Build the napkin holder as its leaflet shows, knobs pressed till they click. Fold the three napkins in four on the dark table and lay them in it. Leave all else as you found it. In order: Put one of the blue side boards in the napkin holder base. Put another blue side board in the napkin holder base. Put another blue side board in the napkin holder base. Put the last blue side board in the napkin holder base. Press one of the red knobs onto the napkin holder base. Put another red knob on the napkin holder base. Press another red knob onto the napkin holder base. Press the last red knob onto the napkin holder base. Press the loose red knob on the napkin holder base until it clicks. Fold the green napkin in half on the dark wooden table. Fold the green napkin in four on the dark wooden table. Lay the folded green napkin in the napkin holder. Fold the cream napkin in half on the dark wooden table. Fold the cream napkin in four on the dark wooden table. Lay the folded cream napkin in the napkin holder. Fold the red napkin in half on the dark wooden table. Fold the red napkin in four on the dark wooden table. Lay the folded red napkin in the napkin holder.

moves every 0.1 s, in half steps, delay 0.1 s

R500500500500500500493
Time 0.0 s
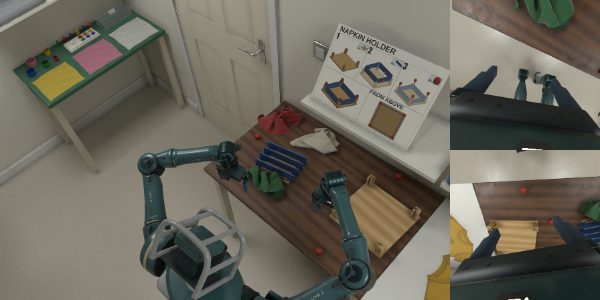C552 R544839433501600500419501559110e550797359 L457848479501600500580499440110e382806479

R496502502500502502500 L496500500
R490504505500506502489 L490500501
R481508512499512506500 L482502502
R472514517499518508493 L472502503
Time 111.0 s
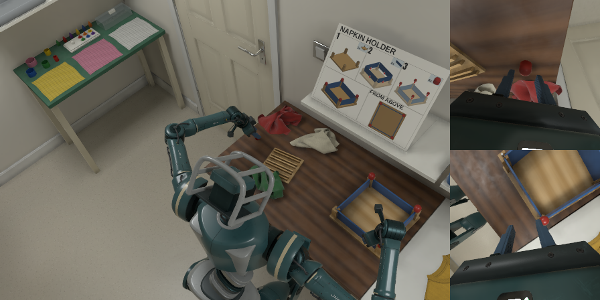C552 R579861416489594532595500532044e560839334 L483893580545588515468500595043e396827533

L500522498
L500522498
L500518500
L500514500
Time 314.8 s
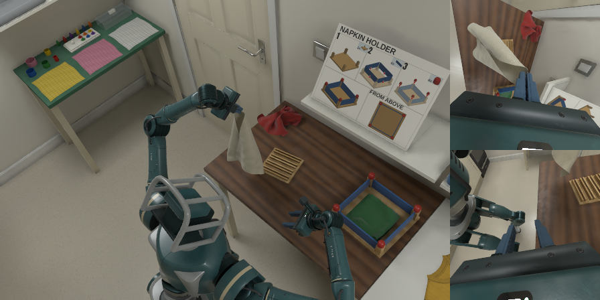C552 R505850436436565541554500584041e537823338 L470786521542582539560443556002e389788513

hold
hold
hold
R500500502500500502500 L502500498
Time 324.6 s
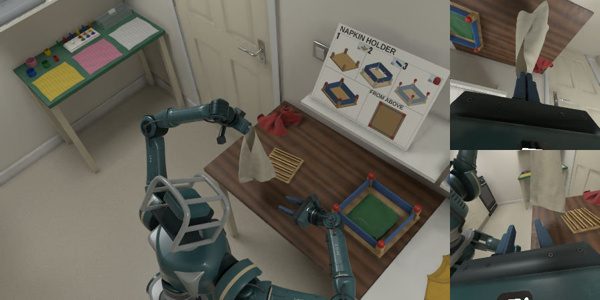C552 R502848453423526558560500580041e539833345 L476791500535588532427504568002e392775502

hold
hold
hold
hold
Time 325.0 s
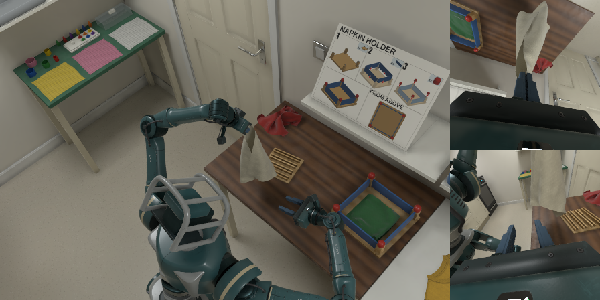C552 R502848453423526558560500580041e539833345 L476791500535588532427504568002e392775502

hold
hold
hold
hold
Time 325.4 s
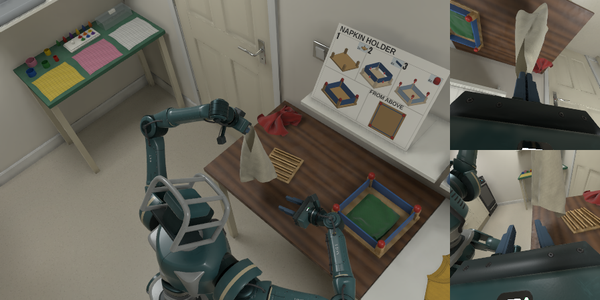C552 R502848453423526558560500580041e539833345 L476791500535588532427504568002e392775502

hold
hold
hold
hold
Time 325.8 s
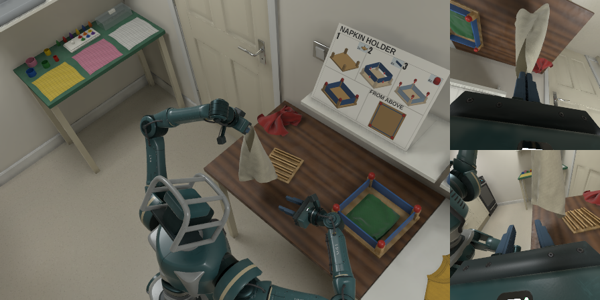C552 R502848453423526558560500580041e539833345 L476791500535588532427504568002e392775502

hold
hold
hold
hold
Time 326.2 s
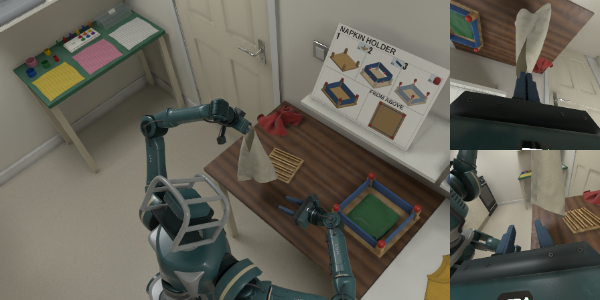C552 R502848453423526558560500580041e539833345 L476791500535588532427504568002e392775502

hold
hold
hold
hold
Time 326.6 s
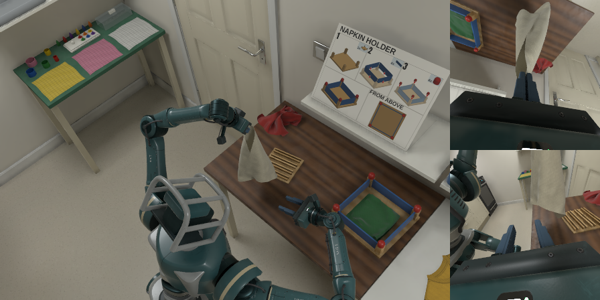C552 R502848453423526558560500580041e539833345 L476791500535588532427504568002e392775502

hold
hold
hold
hold
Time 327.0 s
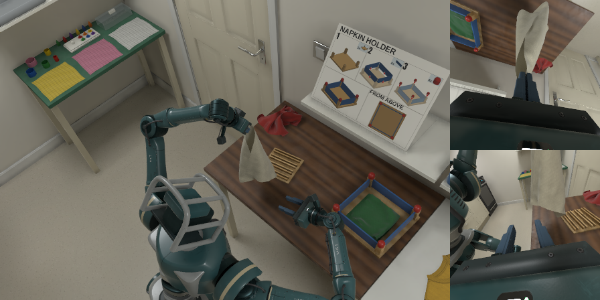C552 R502848453423526558560500580041e539833345 L476791500535588532427504568002e392775502

hold
hold
hold
R500500500500502502500 L502500500498498500500
R498498502500504502500 L502500500498496498500
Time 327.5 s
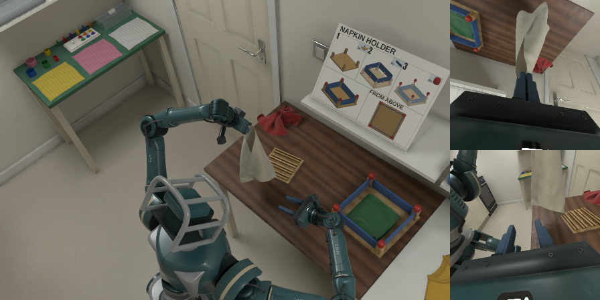C552 R502848453423526559561500580041e539833345 L476791500535588532427504568002e392775502

R498496502500506500500 L504498500498492498500
R498494504500508500500 L506498501498490496500
R499494506502512500500 L510498501496488496500
R497492506502514500500 L510498501493486495500
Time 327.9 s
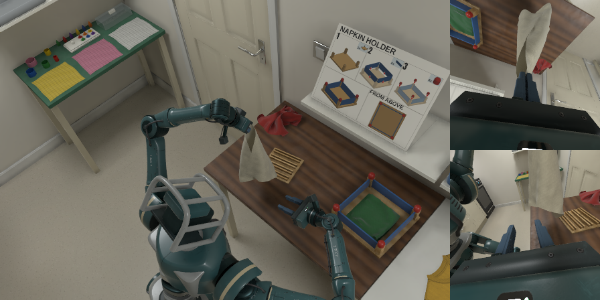C552 R502847453426526562564500577041e539833344 L477791500534588532424506565002e392775501

R497490506500516500500 L512496501493482493500
R497488508500520502500 L514496501493480493500
R497488510502522502500 L516496500491478493500
R497486510502522502500 L518496500491476493500
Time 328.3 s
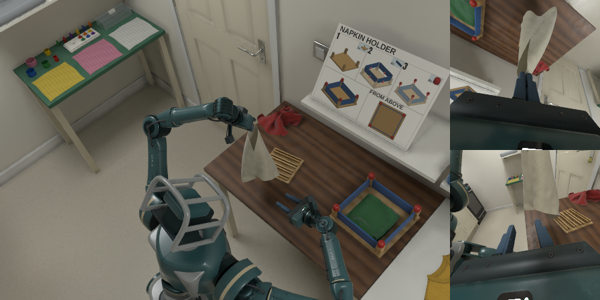C552 R501845455435525572574500567041e538832341 L480790500534589531416514552002e395774500

R495484511502522500500 L518496502491476491500
R497486510500524500500 L518496502491476491500
R497486510500524502500 L516496502491474491500
R497486510502524502500 L518496500491474491500
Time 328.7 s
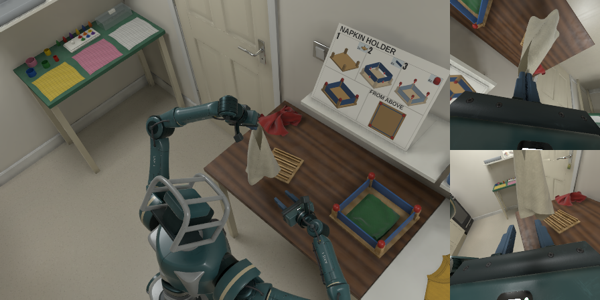C552 R500842458448524582585500553041e537829337 L484789500534589531409522535002e398773498

R497486510502524500500 L518496500491476491500
R497484508502524500500 L516496502489476491500
R495484509502522502500 L516496502489476491500
R493486509502520502500 L516496502491476493500
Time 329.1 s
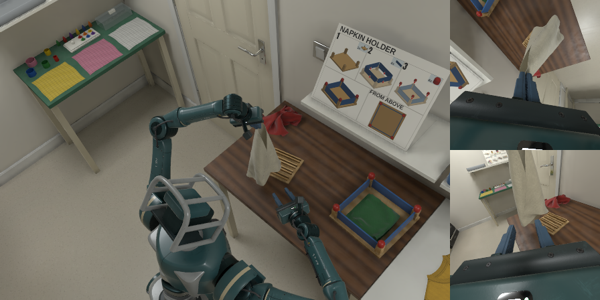C552 R500839460462522590592500539041e536822336 L487789501534589531406529518002e402772497

R493488509500518502500 L514496501493480493500
R499488506500516500500 L512498501493482495500
R501490506500514500500e478434518 L510498501495486494500
R502494504500512500500 L510498501496488496500
